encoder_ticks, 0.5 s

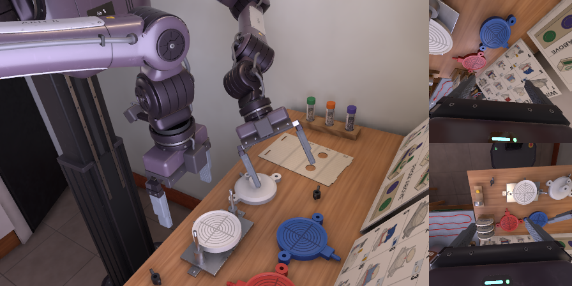R joints 100 48 -108 118 -77 1 160, 405 -182 280, 0 0 -100, 0 100 0, 110. L joints 36 43 -69 113 -25 -49 48, 492 29 208, 59 -33 -73, 74 60 32, 110. Torso joints 916. Base. Camera 744 -539 737, -48 65 -58, 84 53 -11
3183,2593,820,3396,1166,2055,3864,110,2463,2537,1265,3337,1762,1489,2592,110,916,0,0,2048

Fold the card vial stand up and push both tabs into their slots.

3184,2594,820,3397,1165,2056,3865,110,2626,2626,1145,3288,1696,1637,2658,110,915,0,0,2048
